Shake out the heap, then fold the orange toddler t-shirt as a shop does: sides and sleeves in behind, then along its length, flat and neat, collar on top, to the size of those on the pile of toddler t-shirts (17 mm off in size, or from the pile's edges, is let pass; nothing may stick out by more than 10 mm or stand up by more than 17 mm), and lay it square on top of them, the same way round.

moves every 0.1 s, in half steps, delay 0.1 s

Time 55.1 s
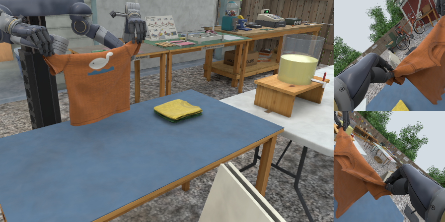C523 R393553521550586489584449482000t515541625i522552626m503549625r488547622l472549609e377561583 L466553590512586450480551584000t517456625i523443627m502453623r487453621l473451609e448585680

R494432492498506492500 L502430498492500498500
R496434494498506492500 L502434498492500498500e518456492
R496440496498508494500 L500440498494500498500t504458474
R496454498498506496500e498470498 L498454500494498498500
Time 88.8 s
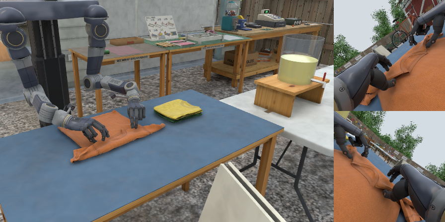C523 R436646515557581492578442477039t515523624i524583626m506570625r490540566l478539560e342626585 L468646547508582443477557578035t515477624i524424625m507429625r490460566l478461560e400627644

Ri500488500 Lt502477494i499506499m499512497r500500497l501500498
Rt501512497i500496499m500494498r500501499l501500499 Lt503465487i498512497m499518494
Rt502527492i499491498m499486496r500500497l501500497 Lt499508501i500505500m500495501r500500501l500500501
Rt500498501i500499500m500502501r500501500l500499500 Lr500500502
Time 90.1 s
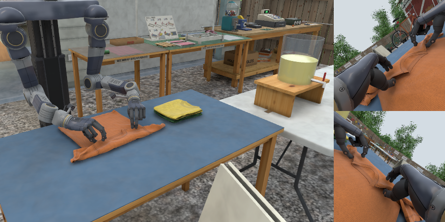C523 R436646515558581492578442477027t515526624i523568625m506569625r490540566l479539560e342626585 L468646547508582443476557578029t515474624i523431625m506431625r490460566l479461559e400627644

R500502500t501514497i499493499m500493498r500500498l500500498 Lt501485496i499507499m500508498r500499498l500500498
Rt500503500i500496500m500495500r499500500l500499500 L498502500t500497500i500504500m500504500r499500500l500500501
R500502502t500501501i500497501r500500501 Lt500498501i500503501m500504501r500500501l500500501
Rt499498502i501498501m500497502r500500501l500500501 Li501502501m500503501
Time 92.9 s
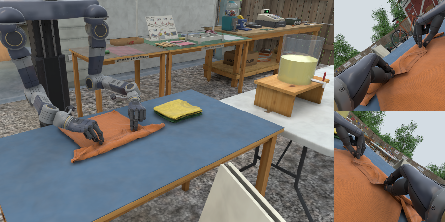C523 R437647514556583493580444476000t516537626i524550626m507550626r490540558l479541553e344626585 L468647546507583444476555580000t515458625i525452625m507450626r491460559l479460553e405627647

R506464494506504512500 L506466494514498506500l500499498
R508460492508504514500r499501499 L508460492516498508500
R508458490510504516500 L510456488516498508500r499499499l500499499
R508456488512506518500r500502499 L510456488516496510500
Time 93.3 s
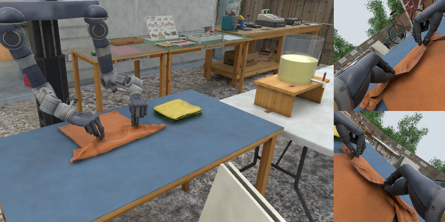C523 R438639513546589497584455471000t516537626i524550626m507550626r490541557l478541551e358623586 L470639544503589455473544585000t515457625i525452625m507450627r490459557l478458551e427625655

R508456488512508518500 L510456488516492512500r499499499
R508458488512510518500 L510458486518490512500r500498499
R510460486512512518500 L510458486518490510500
R510460486512512516500 L512460486518492510500
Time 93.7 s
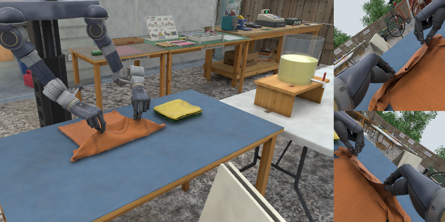C523 R441629509532595503587472460000t515537626i524549625m507550626r490543556l478541551e373616583 L473629541497595468463528588000t515457625i525452625m507450627r490457556l478458551e444619651

R510464488512510516500e560458486 L512464486516492510500
R508472490508508512500 L508470488512494508500
R504478492506506508500 L504478492510496506500
R500488496 L500486496
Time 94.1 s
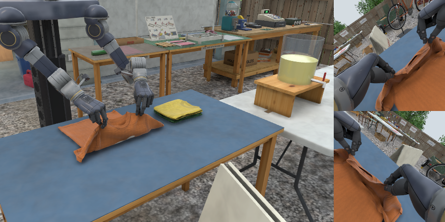C523 R442624508524597507587481454000t515537626i524549625m507550626r490543556l478541551e383609581 L475624539492597476458518589000t515457625i525452625m507450627r490457556l478458551e455612644

R500494498500502502500 L498494500502498502500
hold
hold
R498500502
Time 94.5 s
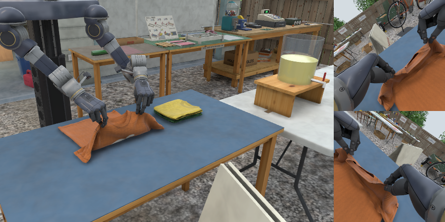C523 R442623507523597507586482453000t515537626i524549625m507550626r490543556l478541551e384608580 L475623539491597477457517589000t515457625i525452625m507450627r490457556l478458551e456612644

hold
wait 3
R502502494502500502500 L502502496502500500500
R508504488504502506500 L508504488506498502500
R515506480508504508500 L517508480510496506500e531474477
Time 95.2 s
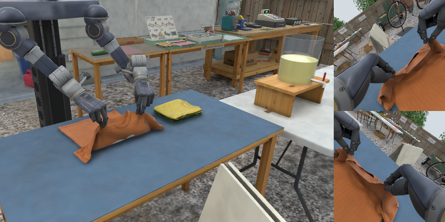C523 R444624506521597508586485452000t515537626i524549625m507550626r490543556l478541551e385607579 L476624538491597479457515589000t515457625i525452625m507450627r490457556l478458551e457611642

R519512476510504510500 L523512477512496508500
R521514475508504512500 L523514475514494508500
R521514475508506514500 L521514475514494508500
R519516474510506514500 L521514477512494508500
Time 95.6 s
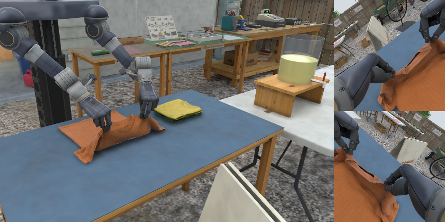C523 R448627501514598513586495449000t515537626i524549625m507550626r490543556l478541551e391602572 L481627533485598487453504588000t515457625i525452625m507450627r490457556l478458551e464604635

R519518476510506512500 L521516477512494506500
R519520478508504510500 L519520476512496506500t506457474
R519522478506502508500 L519522478510498506500
R519524478506504506500 L519522480508498506500
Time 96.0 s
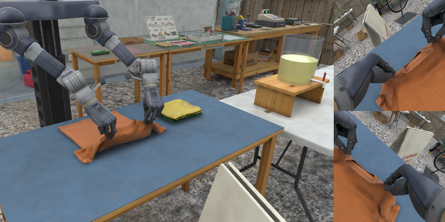C523 R452631496505598520584507446000t515537626i524549625m507550626r490543556l478541551e394597565 L486632528480598496450493586000t515456625i525452625m507450627r490457556l478458551e466599627

R519524480506504506500 L519524480508496506500
R516524482506502508500 L517526480508496506500
R514528482506502508500 L514526482508496504500
R514528482506502506500 L514528482508498504500
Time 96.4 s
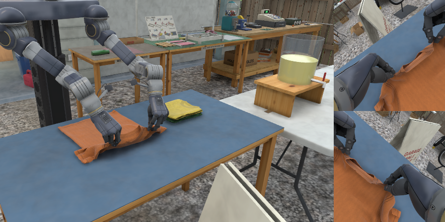C523 R457638492499597525582516445000t515537626i524549625m507550626r490543556l478541551e395593557 L490638524474597502449484584000t515456625i525451625m507450627r490457556l478458551e466595619

R512528484506502506500 L514528484508500504500
R512526486506502506500 L512526486506500504500
R508526488504500506500 L508524488506498504500
R506518492502500504500 L506518492506498502500
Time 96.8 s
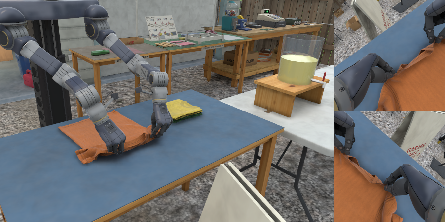C523 R459644489494595530581522445000t515537626i524549625m507550626r490543556l478541551e395589549 L493644521471595507449478583000t515456624i525451625m507450627r490457556l478458551e465590611

R502512496 L504512496504500500500
R500504500500500502500 L500504498
hold
hold
